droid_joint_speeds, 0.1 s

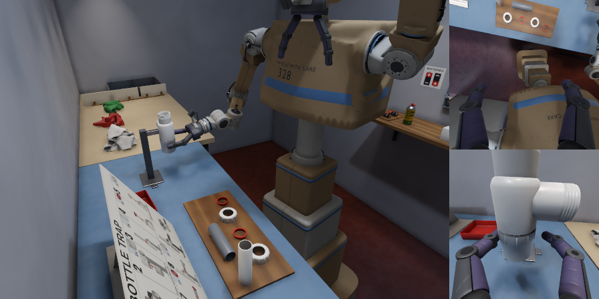R joints -6 32 -42 112 52 -22 105, 455 -324 131, 97 -15 -17, -16 -99 0, 68, tips 0 -46 146, 0 39 147. L joints 156 13 -99 101 -84 64 -94, 254 126 471, 0 0 -100, 0 -100 0, 126, tips 0 75 146, 0 -74 147. Torso joints 603. Base. Camera 863 590 592, -53 -71 -46, -79 61 -3

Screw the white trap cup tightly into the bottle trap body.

[-0.31, 0.14, 0.01, 0.23, 0.13, 0.13, -0.04, 0.45, 0.000, 0.000, 0.000, 0.000, 0.000, 0.000, 0.00, -0.01, 0.00, -0.01, 0.00, 0.00, 0.00, 0.00, 0.000, 0.000, 0.000, 0.000, 0.000, 0.000, 0.000, 0.000, 0.000, 0.00]
